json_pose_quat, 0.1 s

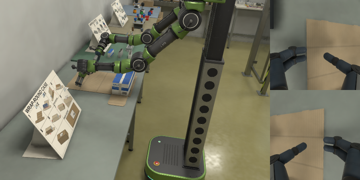R 745 -144 61, 33 28 -90, 10 -96 -26, 40, tips 0 -29 130, 12 28 130, -12 28 131. L 742 154 61, 33 -27 -90, -8 -96 26, 40, tips 0 29 129, 12 -28 131, -12 -28 131. Base. Camera 163 1673 908, 11 -87 -49, -98 -16 6
{"right": {"position": [0.745, -0.144, 0.061], "rotation": [0.138, -0.975, -0.029, -0.171], "gripper": 0.040, "thumb": [0.000, -0.029, 0.130], "index": [0.012, 0.028, 0.130], "middle": [-0.012, 0.028, 0.131]}, "left": {"position": [0.742, 0.154, 0.061], "rotation": [0.135, 0.976, -0.020, 0.173], "gripper": 0.040, "thumb": [0.000, 0.029, 0.129], "index": [0.012, -0.028, 0.131], "middle": [-0.012, -0.028, 0.131]}, "base": [0.000, 0.000, 0.000]}

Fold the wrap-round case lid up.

{"right": {"position": [0.745, -0.144, 0.060], "gripper": 0.039, "thumb": [0.000, -0.028, 0.129], "index": [0.012, 0.028, 0.131]}, "left": {"position": [0.742, 0.153, 0.060], "thumb": [0.000, 0.030, 0.129], "index": [0.012, -0.027, 0.131]}}
